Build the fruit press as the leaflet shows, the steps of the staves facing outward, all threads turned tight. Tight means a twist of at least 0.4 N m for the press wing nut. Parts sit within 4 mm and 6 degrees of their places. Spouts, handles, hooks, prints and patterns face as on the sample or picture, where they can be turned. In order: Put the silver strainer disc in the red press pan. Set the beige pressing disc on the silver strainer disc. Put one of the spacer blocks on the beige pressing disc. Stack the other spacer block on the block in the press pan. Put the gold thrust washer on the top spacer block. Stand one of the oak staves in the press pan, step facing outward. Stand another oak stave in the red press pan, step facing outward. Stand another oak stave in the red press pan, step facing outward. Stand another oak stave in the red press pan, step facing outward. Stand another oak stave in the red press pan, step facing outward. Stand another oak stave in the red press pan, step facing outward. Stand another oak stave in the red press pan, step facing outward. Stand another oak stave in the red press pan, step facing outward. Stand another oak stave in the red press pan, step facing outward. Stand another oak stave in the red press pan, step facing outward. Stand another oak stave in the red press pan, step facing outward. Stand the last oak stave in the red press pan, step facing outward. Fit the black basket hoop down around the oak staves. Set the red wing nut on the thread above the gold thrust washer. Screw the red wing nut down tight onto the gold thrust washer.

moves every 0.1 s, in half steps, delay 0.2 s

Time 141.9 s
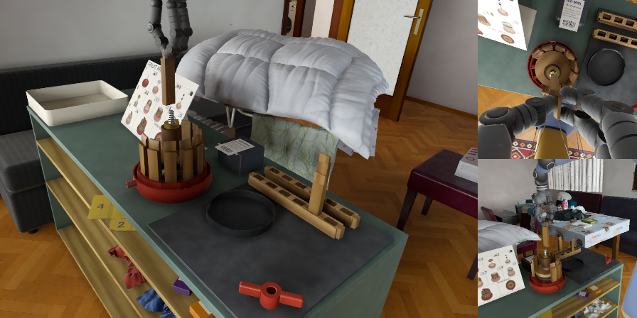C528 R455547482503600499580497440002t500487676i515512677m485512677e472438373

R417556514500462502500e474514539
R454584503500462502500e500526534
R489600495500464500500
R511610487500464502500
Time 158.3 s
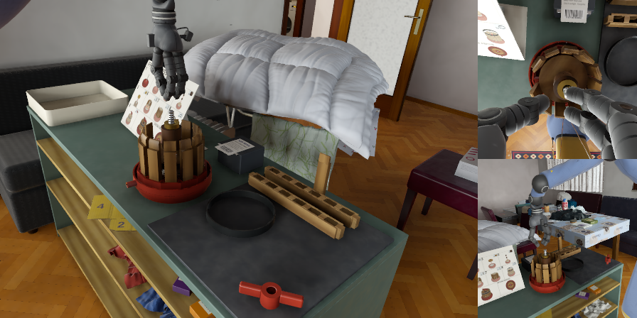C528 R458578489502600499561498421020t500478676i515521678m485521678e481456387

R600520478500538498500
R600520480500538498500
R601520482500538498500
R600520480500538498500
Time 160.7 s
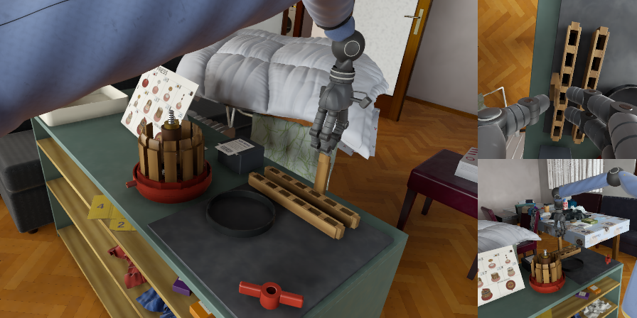C528 R567603468500600500431500428020t500478676i515521678m485521678e520492369

R496498502
hold
hold
hold
R496514498500502498500
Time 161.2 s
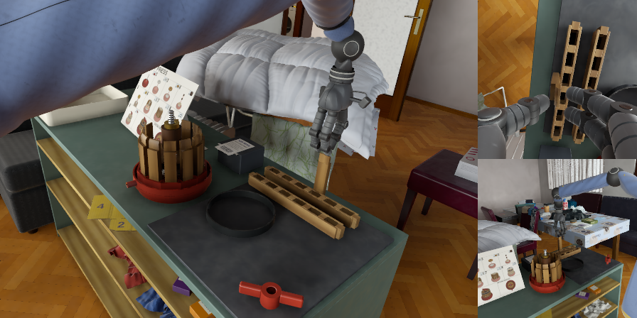C528 R567603469500600500431500428020t500478676i515521678m485521678e520492370

R496530498500504498500t500503500i500496500m500496500
R496536500t500504500i500495500m500495500
R496528500m500495500
R496516500t500504500i500495500m500495500
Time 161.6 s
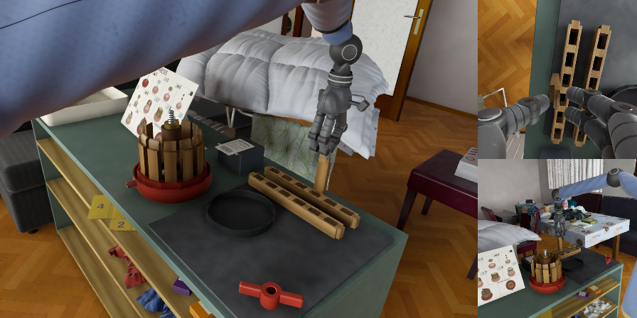C528 R567606468501600500430501429019t500478676i515521678m485520678e521494370

Rt500504500i500495500m500495500
R498498500t500504500i500495500m500495500
Rt500504500i500495500m500495500
Rt500501500i500499500m500499500
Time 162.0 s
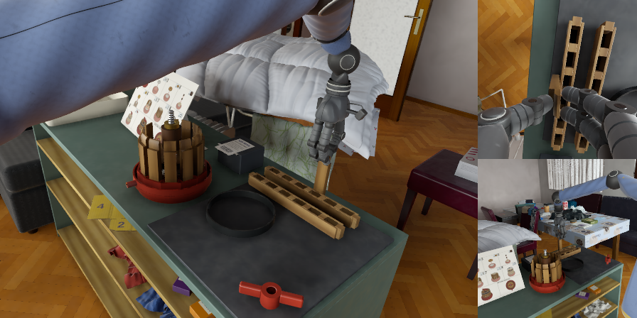C528 R567611469501600500430501429008t500483676i515514678m485514678e522497370

Rt500511495i500492496m500491496
Rt500522489i500484492m500483492
Rt500529484i500478489m500477488
R496494500
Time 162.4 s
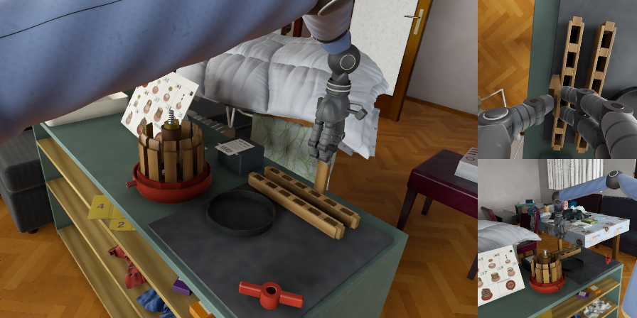C528 R567611469501600500430501429004t500485676i515512678m485512678e522497370

R496478500i500478489
R496456500m500477489
R496428500500494500500
R494408501500486500500e475454507
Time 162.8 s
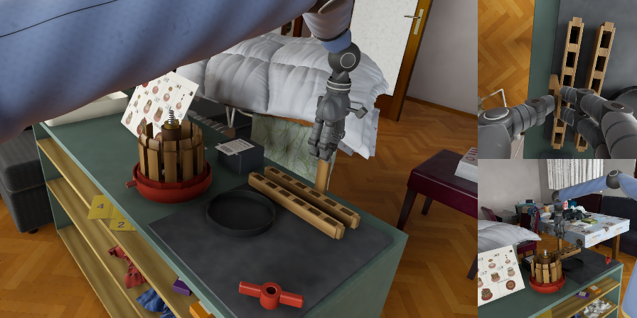C528 R567608469501600500430501429002t500487675i515511677m485511678e522496370

R482396502500478500500e467442512
R465398508500474500500e463442514
R441410515498472500500
R422428521498470500500
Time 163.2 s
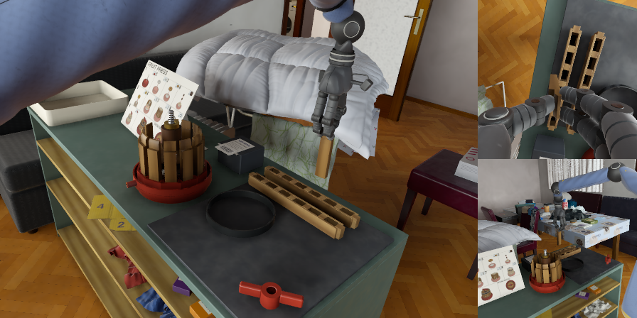C528 R565589469501600501439501421002t500487675i515511677m485511678e517485369

R407444527498470502500
R402458526498470502500
R398468526498470500500
R395474529498470500500
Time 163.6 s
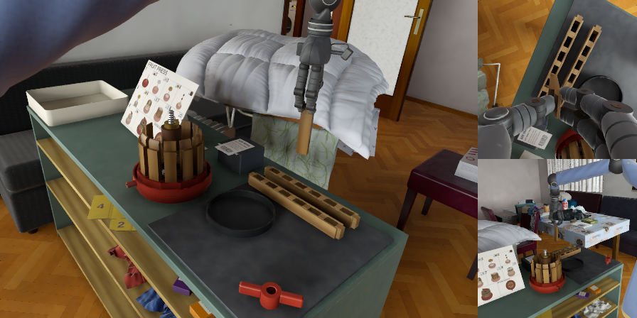C528 R548575474500600500457500410002t500487675i515511677m485511678e510473370

R393476529498470502500
R393474529500472502500
R393474529500470502500
R395476529498470502500
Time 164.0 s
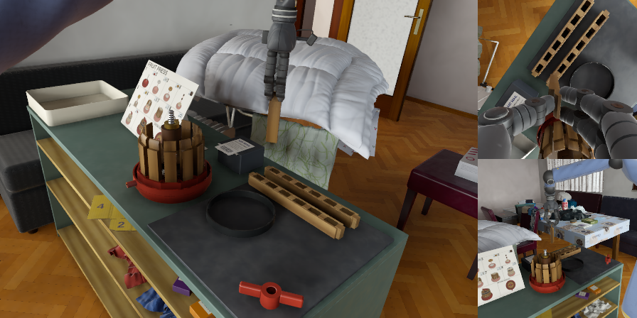C528 R526570480501600499478499402002t500487675i515511677m485511678e503466372

R397476530498472500500e455476531
R395476531500470500500e455476529
R395476529500470500500e455480529
R393476529500470502500e451482532
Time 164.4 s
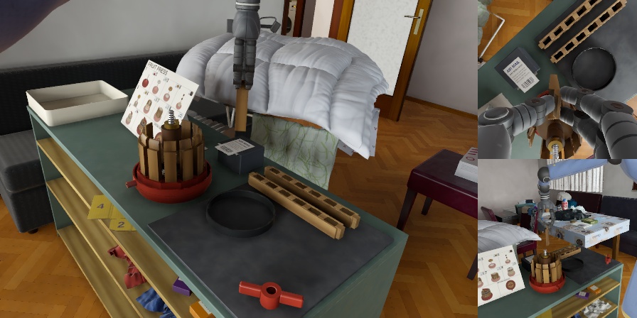C528 R504566486501600499500499400002t500487675i515511677m485511678e494460377

R393476529498472502500e450484534
R395474529498472500500
R395476529500470500500
R395476529500470500500
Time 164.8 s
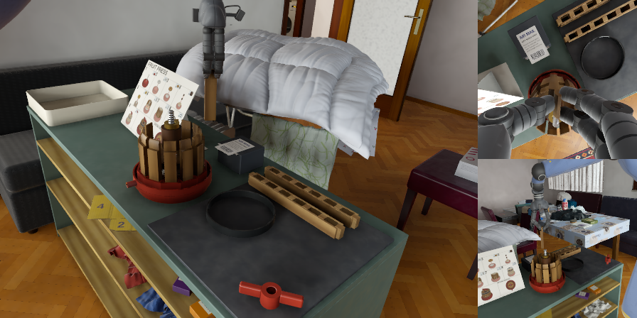C528 R482561492501600498522498402002t500487675i515511677m485511678e484454382

R397476528500470502500
R395482529498470502500
R404500523498472500500
R418520518500476500500
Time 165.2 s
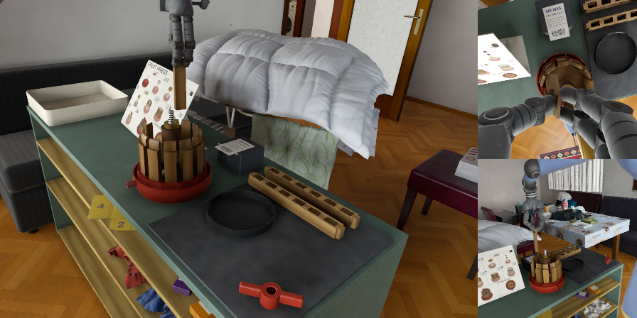C528 R460556498502600498543497410002t500487675i515511677m485511678e471450388

R449532508500480500500
R480534500500486500500
R496520496
hold
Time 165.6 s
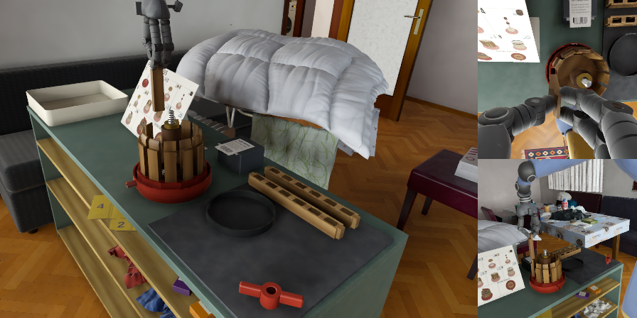C528 R446561502503600497558496418002t500487675i515511677m485511678e463450395

hold
hold
hold
hold
